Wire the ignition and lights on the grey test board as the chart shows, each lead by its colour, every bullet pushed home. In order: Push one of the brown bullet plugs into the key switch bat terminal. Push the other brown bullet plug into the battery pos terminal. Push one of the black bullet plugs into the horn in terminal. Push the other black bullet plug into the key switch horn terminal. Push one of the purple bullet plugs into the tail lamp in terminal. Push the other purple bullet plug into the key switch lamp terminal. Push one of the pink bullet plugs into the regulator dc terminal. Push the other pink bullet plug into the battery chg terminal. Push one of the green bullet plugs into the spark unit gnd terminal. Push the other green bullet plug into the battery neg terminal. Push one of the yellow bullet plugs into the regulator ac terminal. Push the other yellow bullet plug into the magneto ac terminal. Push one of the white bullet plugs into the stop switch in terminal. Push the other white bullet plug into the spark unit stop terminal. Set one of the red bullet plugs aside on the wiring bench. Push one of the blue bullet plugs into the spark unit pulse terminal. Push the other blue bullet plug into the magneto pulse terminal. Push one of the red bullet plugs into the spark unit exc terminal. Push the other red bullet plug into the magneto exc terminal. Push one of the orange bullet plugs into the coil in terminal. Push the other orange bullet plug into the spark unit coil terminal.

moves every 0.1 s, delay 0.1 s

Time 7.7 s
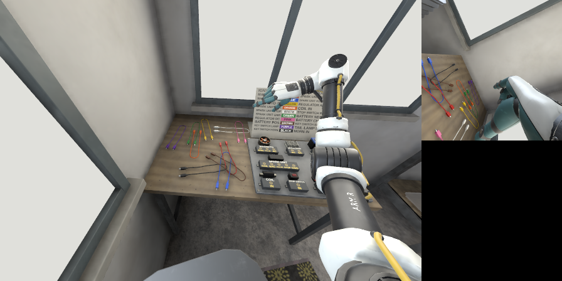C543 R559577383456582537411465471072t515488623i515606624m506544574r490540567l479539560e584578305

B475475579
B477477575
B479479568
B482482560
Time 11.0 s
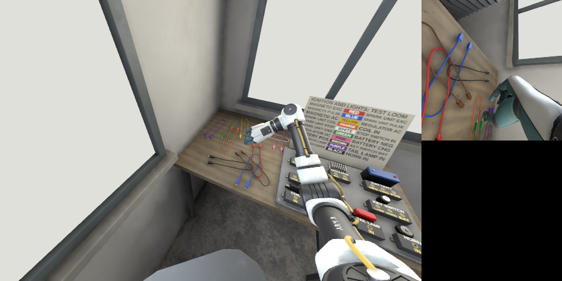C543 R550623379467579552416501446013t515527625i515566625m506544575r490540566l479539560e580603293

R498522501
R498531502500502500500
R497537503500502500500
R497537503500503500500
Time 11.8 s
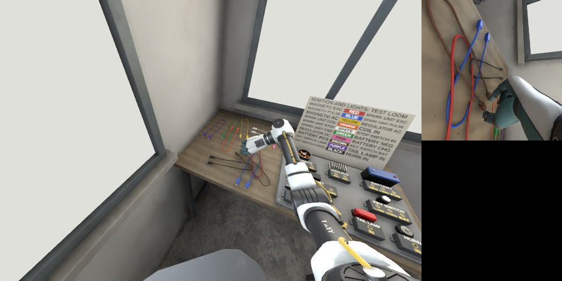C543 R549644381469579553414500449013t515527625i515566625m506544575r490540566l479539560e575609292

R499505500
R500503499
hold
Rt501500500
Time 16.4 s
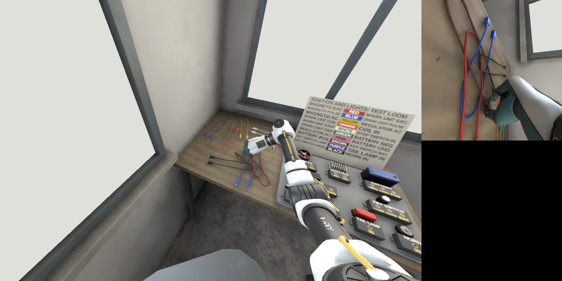C543 R552647383469579553414500449003t516534625i516559626m507545565r490542557l478541552e574607295

Rt500498500
Rt500501500i500502500
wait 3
R500500499
R500502499
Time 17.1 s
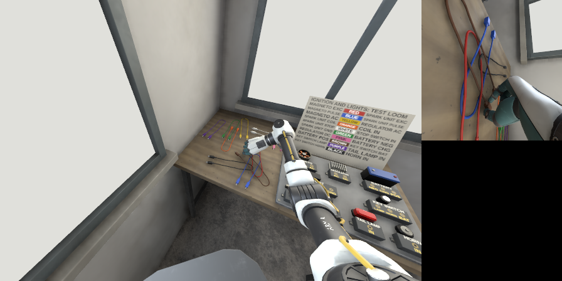C543 R552647383469579553414500449007t516532625i516562626m507545565r490542557l478541552e574607294

R499503498
hold
hold
hold
Rt500506500i501493500m500499510r500498509l501498508
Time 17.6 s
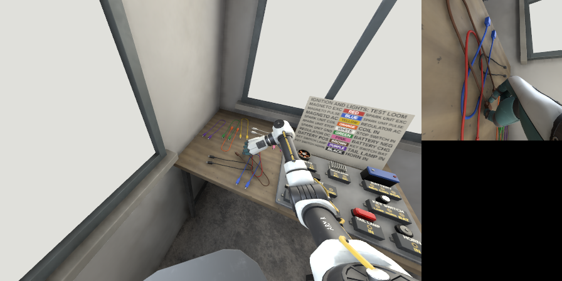C543 R552647383469579553414500449007t515532625i515562626m507545565r490542557l478541552e574607295

hold
Rt500506500i501491499
Rt500503499i501493498
Rt501508497i502488496m500500499r500500499l500500499
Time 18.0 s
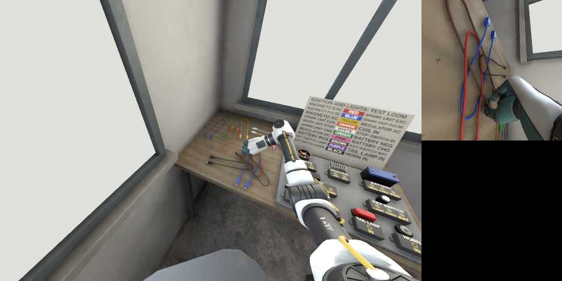C543 R552647383468578553414500449001t515535625i515559627m507544574r490540566l479539559e574607295

Rt501514495i503483494m500500497r500500497l501500497
R501503500t501515495i503481493
Rm500500497r500500497l501501497
Rt502514495m500500497r500500497
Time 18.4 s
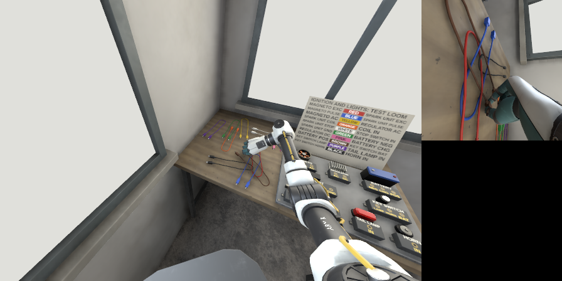C543 R552647383468578553414500449000t515537624i515559627m507544572r490540563l479539557e574607295

Rm500500497r500500497l500500498
Rm500500497r500500497l500500498
Rt502516494i504478491m500500497l500500498
R501502500t503524490i506470486m500500497r500501497l500501498
R501500500t503525489i506469486m500500497l500501498
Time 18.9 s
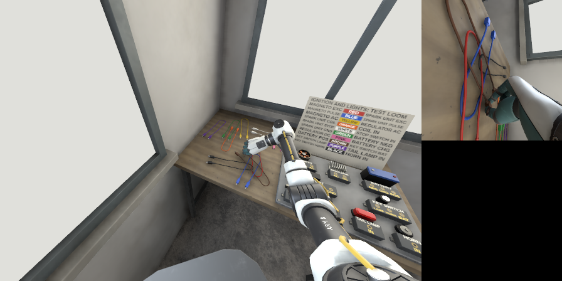C543 R552647383468578553414500449000t515538624i515559627m507544567r490540560l479540554e574607295

R501497499m500500497r500501498
R500493499r500501499l500501499
R500487498
R499480498501500500500t502519492i504477490m500501499r500501499l500501499
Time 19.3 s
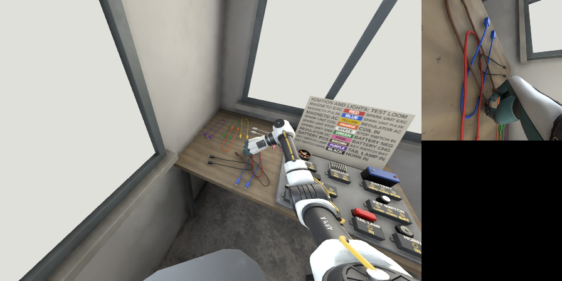C543 R552646383469579553414500449000t515537624i516557626m507544564r490541557l478541552e574607294

R499475498501501500500t502512496i503484494
R500470498501501500500r500501499
R500464498502501501500
R501459498t502514496i501485495
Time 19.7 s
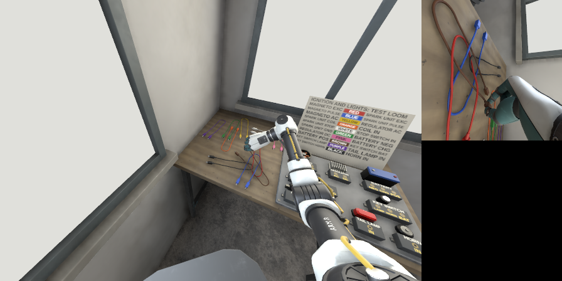C543 R552638383469578554413501450000t515536624i517557626m507545563r490542556l478542551e577606294

R501453498502501501500
R501448498503501501500
R501443498504502502500t503516495i503484494
R501438497504502503500t503518493i503481492
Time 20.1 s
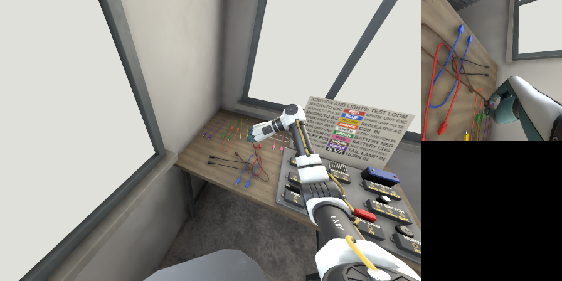C543 R553621383469576557413501451001t515536625i516557627m507545563r490543556l478542551e581602294

R502434497504502503500t503521492i504479491
R503432497505502503500t503524491i504477490
R503429497506503503500t503526489i505474488
R503430496507503503500t504528487i505472486
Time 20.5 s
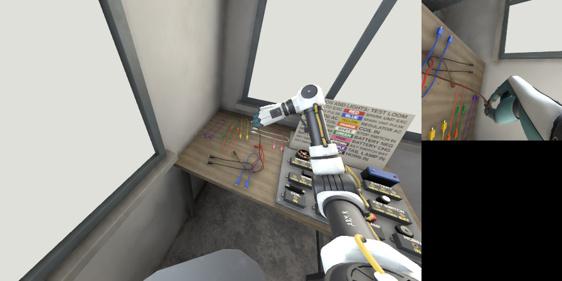C543 R554596382468572562411501454000t516536625i516557626m507545563r490543556l478542551e587594296

R503430496507503504500i504471486
R503434496507504504500t504527488
R503439497507504504500
R503445497507503503500
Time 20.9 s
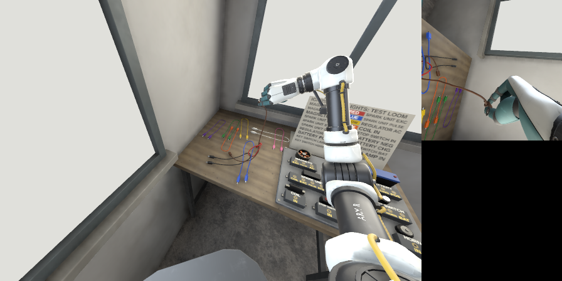C543 R555569381468564570409500458000t515537624i516557626m507545563r490543556l478542551e590584299

R503449497507503502500
R502455497506503502500
R501461497505502502500
R501466497504502502500
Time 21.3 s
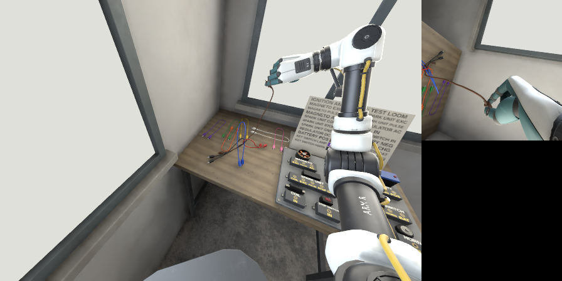C543 R557549381469557576408501462000t515536624i516557626m507545563r490543556l478542551e589576302

R501473497504502501500
R500478497503502501500
R500483498503501501500
R499487498
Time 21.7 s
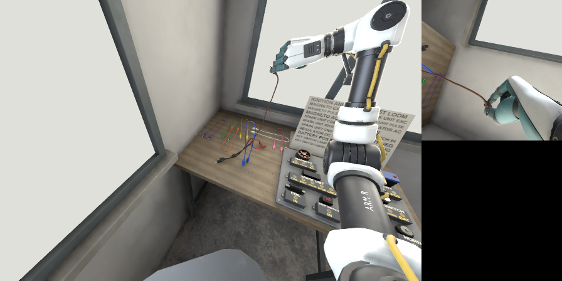C543 R557538380470552580407501464000t515536624i516557626m507545563r490543556l478542551e588571304

hold
R499496498
hold
hold
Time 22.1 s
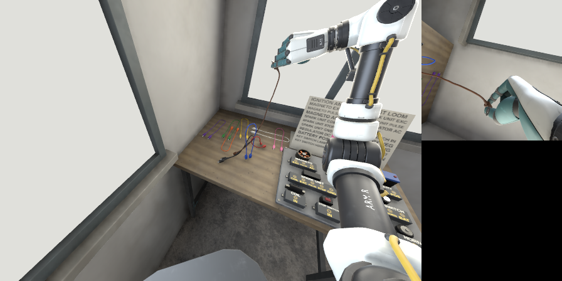C543 R557535380470551581406501465000t515536624i516557626m507545563r490543556l478542551e587570305

hold
hold
hold
hold
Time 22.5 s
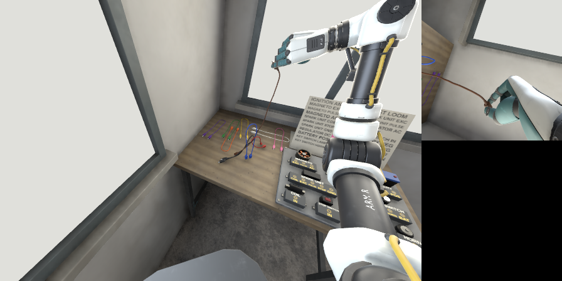C543 R558535380470551581406501465000t515536624i516557626m507545563r490543556l478542551e587570305

R499496499
R500492499501500500500
R501486500503500501500
R502481500504500501500
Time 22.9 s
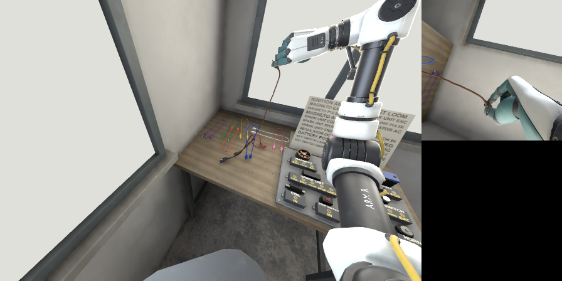C543 R558534381470550581406501465000t515536624i516557626m507545563r490543556l478542551e586569306

R502475500504500502500
R503470501505500502500
R504466501506500502500
R504465502507500502500
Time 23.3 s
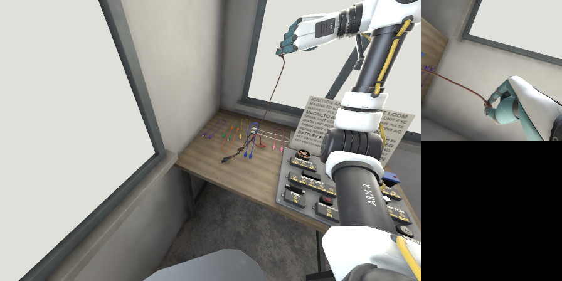C543 R559524382469544584406501465000t515536624i516557626m507545563r490543556l478542551e584564308

R504465501507500502500
R503467501506500502500t505527488i505472487
R503471501505500502500
R502476501505500502500
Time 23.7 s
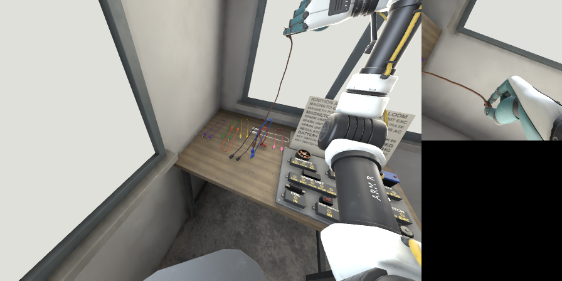C543 R561511383467536587406501465000t516536624i516557626m507545563r490543556l478542551e581556310

R501483500
R501489499502501501500
hold
R499497498
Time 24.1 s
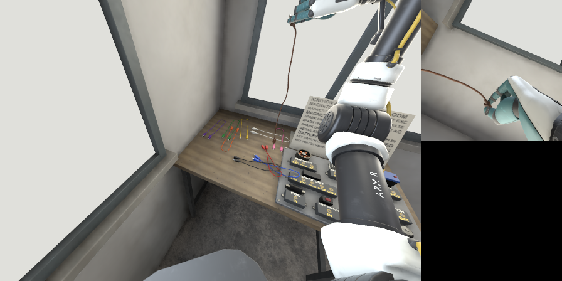C543 R562505384467532589406501465000t517537624i516557626m507545563r490543556l478542551e579550311

hold
Rt503520492i504478491
Rt502513496i503486495m500500499r499501499
Rt501513496
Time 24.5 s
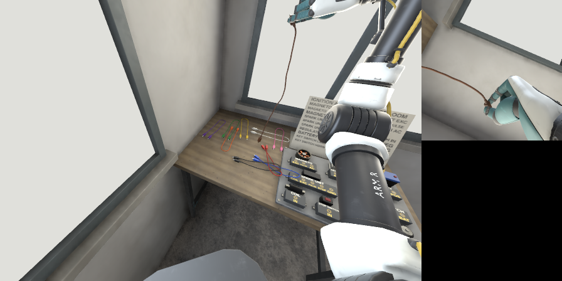C543 R562505384467532589406501465000t517536624i516557626m507545563r490543556l478542551e579550311

Ri502485495
Rt501514495
hold
hold
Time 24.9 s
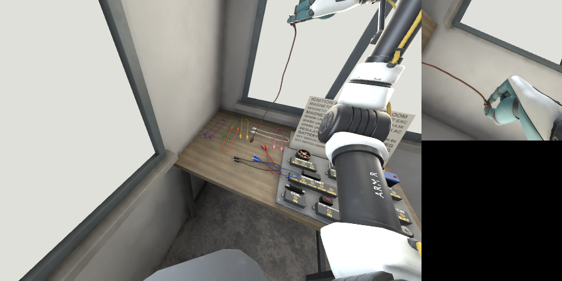C543 R562505384467532589406501465000t517536625i517558627m507545562r490543555l478542551e579551311

hold
hold
hold
hold
